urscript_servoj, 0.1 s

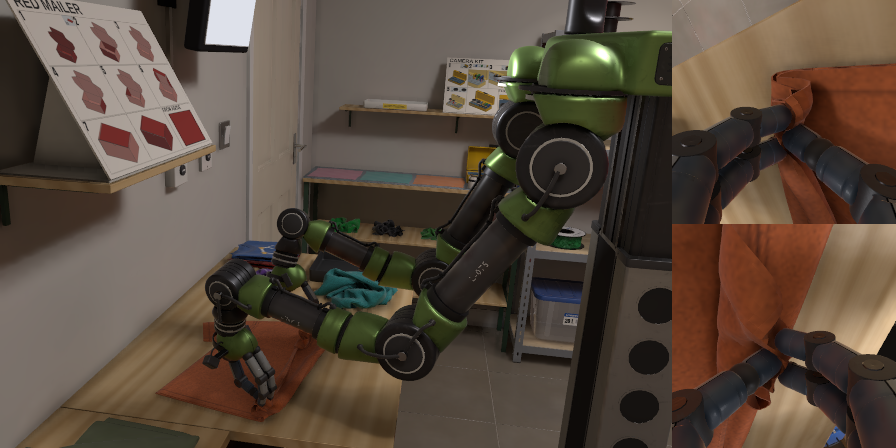R joints 0 19 93 17 -102 172, 519 -180 69, -49 9 -87, -84 -33 44, 0, tips 0 -10 145, 12 3 147, -12 3 146. L joints -12 26 78 10 -95 169, 551 101 37, -50 10 -86, 76 -43 -49, 0, tips 0 7 145, 12 -4 146, -12 -4 147. Torso joints 582. Base. Camera 266 1129 678, 14 -95 -27, -99 -16 4
servoj([0.0047, 0.3252, 1.6319, 0.2900, -1.7785, 2.9962]) # right
rq_move(255) # right
set_thumb([0.000, -0.010, 0.145]) # right
set_index([0.012, 0.003, 0.147]) # right
set_middle([-0.012, 0.003, 0.146]) # right
servoj([-0.2073, 0.4460, 1.3591, 0.1791, -1.6555, 2.9514]) # left
rq_move(255) # left
set_thumb([0.000, 0.007, 0.145]) # left
set_index([0.012, -0.004, 0.146]) # left
set_middle([-0.012, -0.004, 0.147]) # left
set_torso([0.582])
set_base([0.000, 0.000, 0.0000])

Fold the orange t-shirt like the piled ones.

servoj([0.0140, 0.3901, 1.4690, 0.2946, -1.7459, 2.9872]) # right
set_thumb([0.000, 0.012, 0.133]) # right
set_index([0.012, -0.015, 0.137]) # right
set_middle([-0.012, -0.013, 0.138]) # right
servoj([-0.2077, 0.4921, 1.2721, 0.1784, -1.6725, 2.9547]) # left
set_thumb([0.000, -0.015, 0.133]) # left
set_index([0.012, 0.013, 0.138]) # left
set_middle([-0.012, 0.014, 0.137]) # left
set_base([0.000, 0.000, 0.0003])
